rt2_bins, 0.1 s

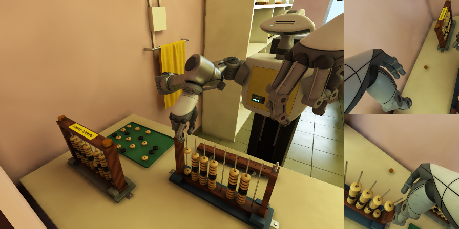R 655 -75 211, 0 0 -100, 99 17 0, 15, tips 16 29 122, 18 73 123, 7 48 70, -11 45 62. L 702 211 433, 0 0 -100, -87 50 0, 54, tips 13 -16 134, 26 -86 135, 6 -86 135, -11 -44 71. Base. Camera 1015 250 577, -59 -64 -49, -71 70 -6

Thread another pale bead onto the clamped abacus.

0 130 117 130 128 128 138 201 128 128 128 128 128 128 128 129 129 128 128 129 128 128 128 128 128 128 122 128 128 128 128 128 128 128 128 128 128 128 128 128 128 128
